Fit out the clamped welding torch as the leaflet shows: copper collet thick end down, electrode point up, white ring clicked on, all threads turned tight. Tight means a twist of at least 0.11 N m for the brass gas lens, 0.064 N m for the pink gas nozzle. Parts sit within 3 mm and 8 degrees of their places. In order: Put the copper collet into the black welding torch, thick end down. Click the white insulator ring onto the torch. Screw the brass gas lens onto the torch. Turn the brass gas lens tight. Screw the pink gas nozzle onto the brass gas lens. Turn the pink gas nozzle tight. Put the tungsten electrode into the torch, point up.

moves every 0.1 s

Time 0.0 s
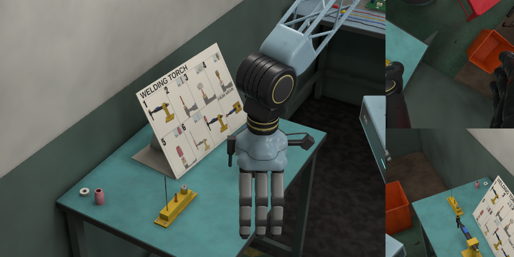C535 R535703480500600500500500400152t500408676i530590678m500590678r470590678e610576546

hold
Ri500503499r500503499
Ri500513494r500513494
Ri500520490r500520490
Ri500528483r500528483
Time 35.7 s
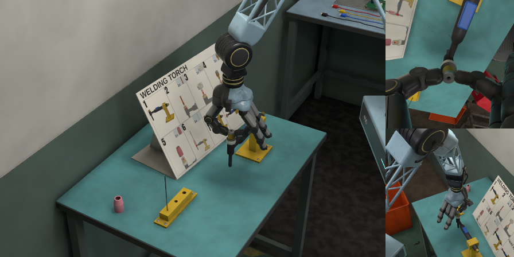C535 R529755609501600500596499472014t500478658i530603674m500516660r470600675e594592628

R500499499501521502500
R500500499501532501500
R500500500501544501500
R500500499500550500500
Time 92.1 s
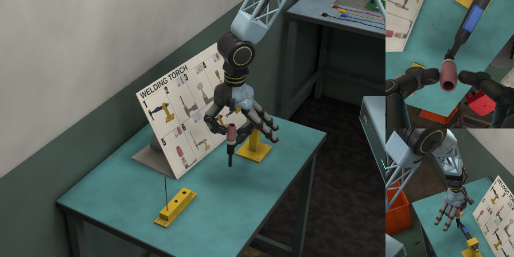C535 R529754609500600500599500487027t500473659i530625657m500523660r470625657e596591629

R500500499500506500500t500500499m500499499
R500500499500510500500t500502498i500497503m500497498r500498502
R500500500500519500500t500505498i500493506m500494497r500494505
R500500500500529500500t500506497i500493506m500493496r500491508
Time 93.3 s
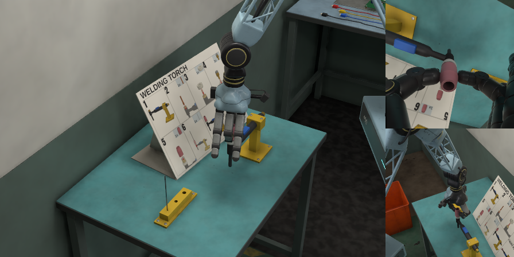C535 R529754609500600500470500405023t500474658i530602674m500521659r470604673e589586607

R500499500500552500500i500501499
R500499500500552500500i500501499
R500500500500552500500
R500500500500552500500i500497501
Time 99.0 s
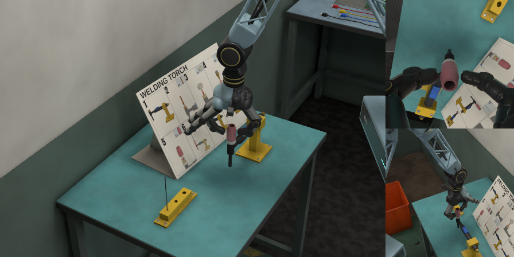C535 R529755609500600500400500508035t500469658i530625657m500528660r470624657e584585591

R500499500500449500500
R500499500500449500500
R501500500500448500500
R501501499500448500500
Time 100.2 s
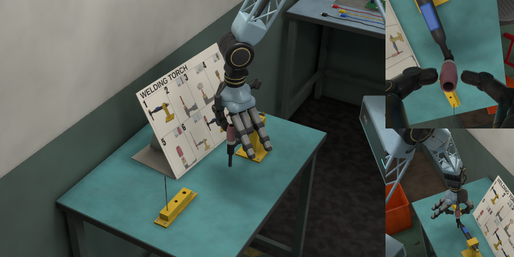C535 R530754609499600500566501425035t500469658i530625657m500528660r470624657e593588619

R500501500500452499500
R500500501500459500500
R501500501500468500500
R501500500500478500500
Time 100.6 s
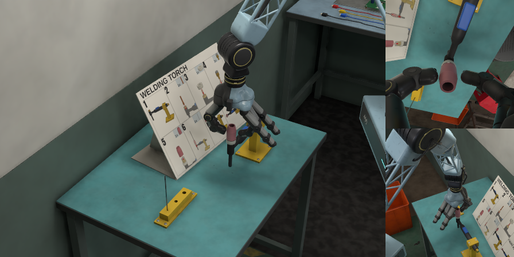C535 R530755609500600501596501474035t500469658i530625657m500528660r470624657e595591627

R500500500500487500500
R500500500
hold
hold
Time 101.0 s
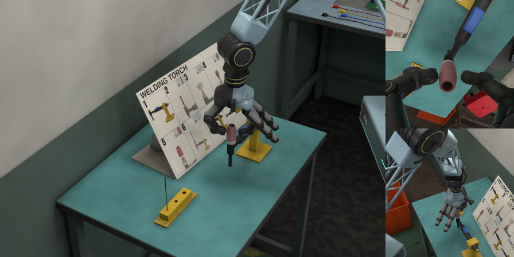C535 R530755609500600501600500490035t500469658i530625657m500528660r470624657e595592629

hold
Rt500503500m500497500
R499500500499502500500t500505500m500495500
R499500500499503500500t500505500
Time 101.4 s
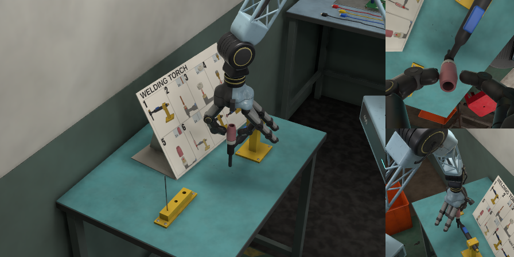C535 R529755609500600500599500488029t500472658i530625657m500525660r470624657e595592629

R500500500500504500500t500504500m500495500
R500500500500507500500t500498500m500495500
R500500500500511500500m500499500
R500500500500520500500t500502498i500498502m500496498r500499500
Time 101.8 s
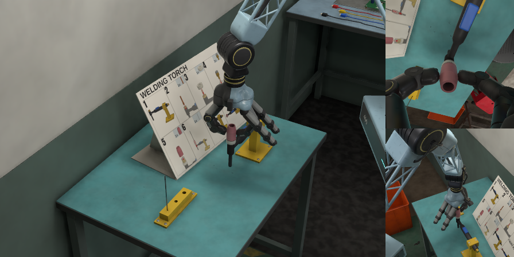C535 R529755609500600500597500475027t500471658i530625657m500522660r470624658e595591628

R500500499500531500500t500506497i500493506m500491495r500496504
R499500499500541500500t500509496m500487493r500492507
R499499499500548500500i500493506m500488494r500492507
R499499499500550500500t500508497i500492506m500487495r500491507
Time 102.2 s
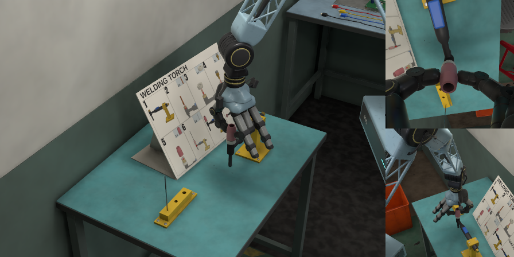C535 R529755609500600500562500421023t500474657i530618663m500521659r470615665e592589620

R499499500500551500500i500492506r500493505
R498499500500551500500i500492506r500495503
R498499500500551500500i500492505m500487494r500497502
R498499501500550499500r500496502
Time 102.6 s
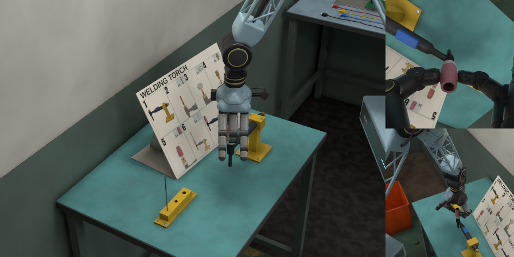C535 R529755609500600500499500400023t500474657i530609669m500521660r470609670e590587610

R499499501500550499500i500497502r500495503
R499499501500551500500i500495503
R499499501500551500500r500495503
R499499502500551500500i500498501
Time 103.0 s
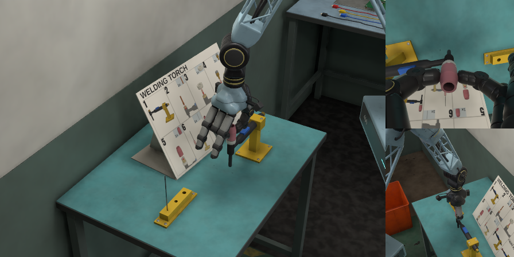C535 R529755609500600500423500436023t500475657i530602673m500521660r470603673e587586601

R499499502500551500500i500499500
R500499502500551500500
R500499503500551499500i500498501
R500499503500551499500i500496502
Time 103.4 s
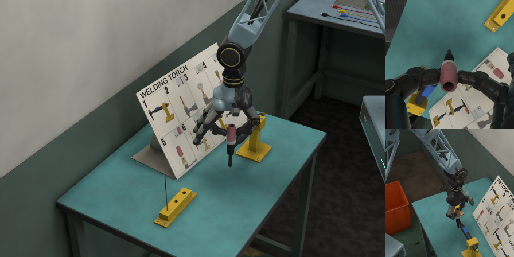C535 R529755609500600500400500509023t500474658i530601674m500521660r470601674e584585592

R501500502500551500500
R501499502500550500500
R501499502499550500500
R502500502500551500500i500498501
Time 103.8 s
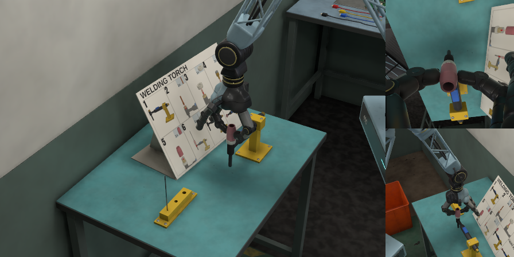C535 R528755609500600500435500576023t500474658i530598675m500520660r470601674e582586584

R502500502500551499500
R502500501500551499500e493504475
R502500501500551500500
R503499501500551500500
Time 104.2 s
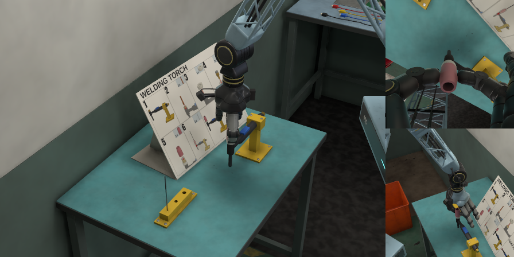C535 R529755610500600500507500600023t500474658i530597676m500520660r470601674e579588574

R503500500500551500500
R502500500500550500500
R502499500500548500500
R502500500500537500500
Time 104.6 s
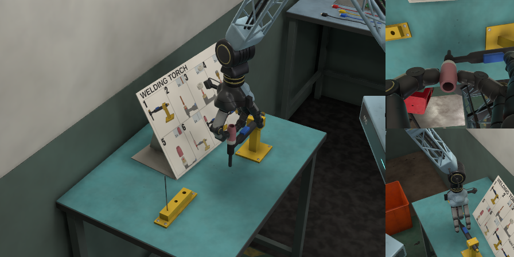C535 R529755610500600500572500569023t500474658i530597676m500520660r470601674e576590564

R501500499500524500500
R501499499500517500500
R501499499500516500500
R501500499500517500500
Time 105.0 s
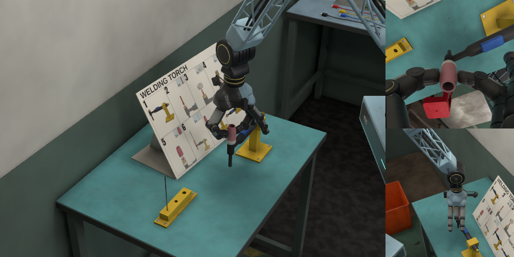C535 R529755610500600500589501547023t500474658i530597676m500520660r470601674e575592560

R501500500500517499500
R501499499500517499500
R501499499500517500500
R500500500500517501500
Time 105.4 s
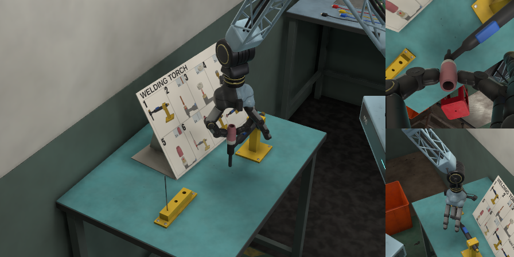C535 R529755609500600500597500523023t500474658i530597676m500520659r470601674e573593556

R500500500500497500500
hold
hold
hold
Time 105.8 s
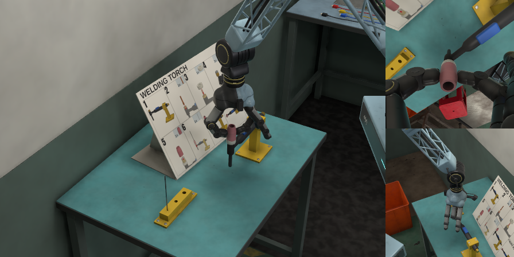C535 R529755609500600500596500529023t500474658i530597676m500520659r470601674e573593556

hold
Rt500506497i500499500m500491496
R500499500500499500500t500502499m500497499
Rt500499500i500501500m500500501
Ri500501500m500501500
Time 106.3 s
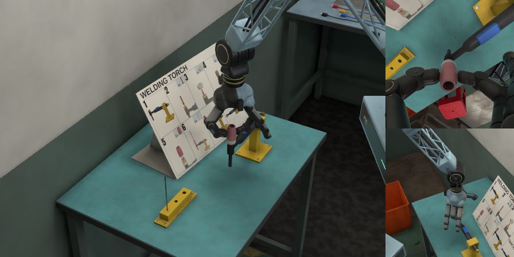C535 R529755609500600500596500529024t500474658i530596676m500521660r470601674e573593556

R501500500t500499500
Rt500499500m500501499
Rt500497499m500503499
R500500500t500493501i500509495m500509500r500508495
Rt500492501i500515491r500513491
Rt500496500i500520487r500514491
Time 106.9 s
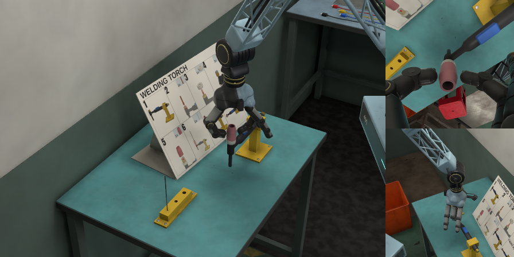C535 R529755609500600500596500529038t500467658i530604672m500528660r470607670e573593556

Rt500496501i500519486m500500501r500518486
R500497500t500500499i500514489m500495500
R500493500t500504500m500491500
R500486500t500508500m500489500
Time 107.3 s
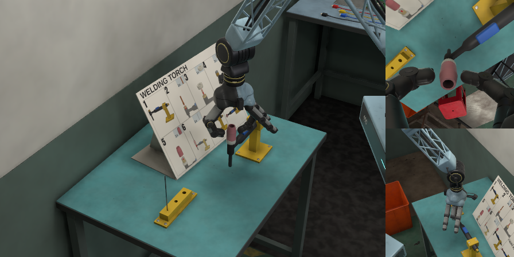C535 R529754609500600500596500529037t500465658i530623658m500526660r470621661e575592556

R500478500t500510500m500495500r500504496
R499472499t500511500i500501499m500496500
R498469498t500500499m500498499
R492472493t500500498i500496503m500493497r500502498
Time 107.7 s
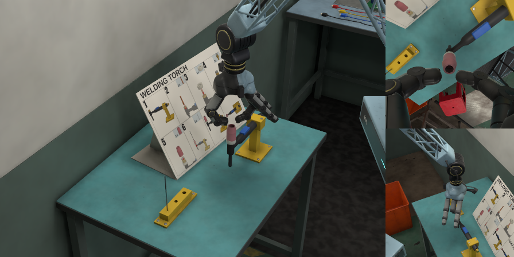C535 R529742609500600500596500529020t500475658i530624657m500519660r470620661e583587554

R484476485t500499500i500501500m500499500r500505496
R474483477500499499500t500504500
R467491470500497499500t500505501
R461499465501495498500t500502500m500499500r500503497
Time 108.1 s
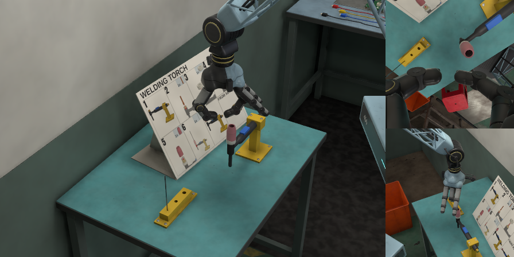C535 R519734600501600500595499531018t500476658i530625657m500518660r470623659e585587547

R458505463501493498500t500504498i500495505m500493497r500499501
R457511461501491498500t500503500i500500501m500501500r500502498
R458516462501490498500m500502501r500504496
R461520464501491498500t500501501i500502498r500504497
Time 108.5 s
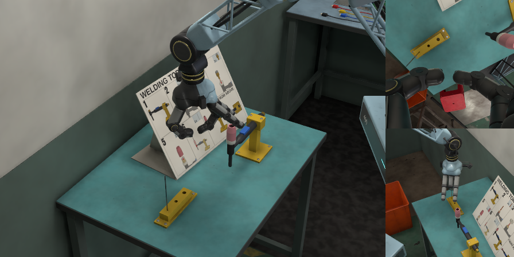C535 R503737586504600502591495541013t500479657i530623658m500515659r470622660e576597537

R464523466500493499500r500504496
R469525471500495500500r500502498
R475525477i500503497
R482521482i500503497
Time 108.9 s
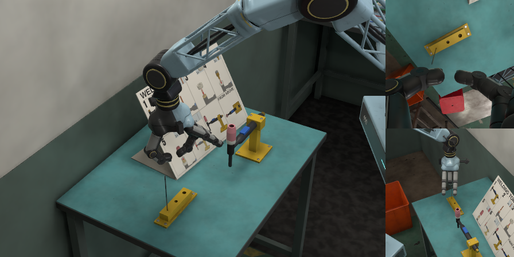C535 R487749571507600504587492549015t500480658i530622659m500518660r470625657e566609530

R487516488
R492511493
R495506496
R498503499
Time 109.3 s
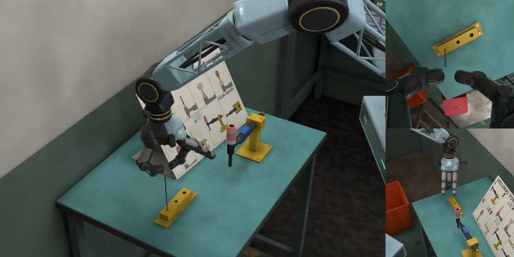C535 R483754566506600504587493549015t500480658i530622659m500518660r470625657e562614528

R499501500
hold
hold
hold
R500503501
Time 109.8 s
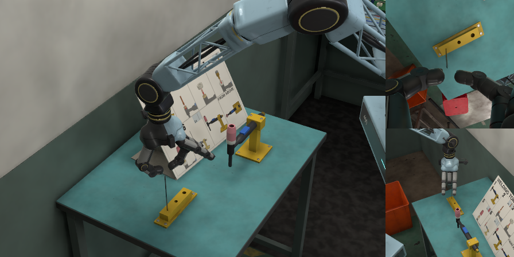C535 R482755566506600504587493549015t500480658i530622659m500518660r470625657e562614528

R499507500
R499510500
R500511500
R500511500
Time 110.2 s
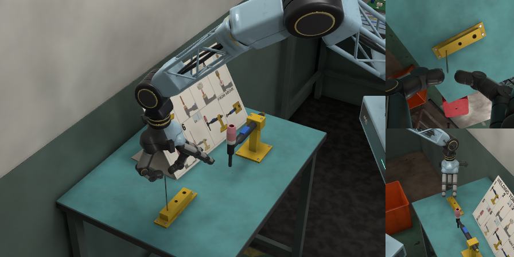C535 R482759567506600504587493549015t500480658i530622659m500518660r470625657e560616528

R500510500
R500508500
R500505500
R500502500
